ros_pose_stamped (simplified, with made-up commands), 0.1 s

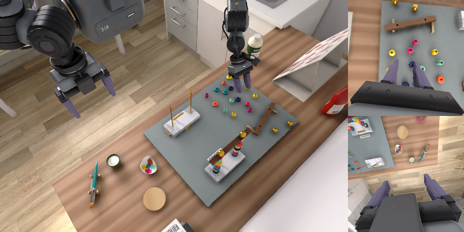R 530 -313 432, 0 0 -100, 0 -100 0, 94. L 610 271 78, 49 -9 -87, -17 -98 0, 40. Base. Camera 949 -357 894, -44 31 -84, 64 77 -6
right_pose: {position: {x: 0.5303, y: -0.3133, z: 0.4318}, orientation: {x: 1.000, y: 0.000, z: 0.000, w: 0.000}}
right_gripper: {position: 0.0940}
left_pose: {position: {x: 0.6098, y: 0.2710, z: 0.0776}, orientation: {x: 0.962, y: -0.083, z: 0.258, w: 0.025}}
left_gripper: {position: 0.0399}
base: {forward: 0.0000, left: 0.0000, turn_left: 0.000}

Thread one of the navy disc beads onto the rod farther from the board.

right_pose: {position: {x: 0.5304, y: -0.3133, z: 0.4319}, orientation: {x: 1.000, y: 0.000, z: 0.000, w: 0.000}}
left_pose: {position: {x: 0.6114, y: 0.2683, z: 0.0761}, orientation: {x: 0.964, y: -0.055, z: 0.259, w: 0.017}}
base: {forward: 0.0000, left: 0.0001, turn_left: 0.000}
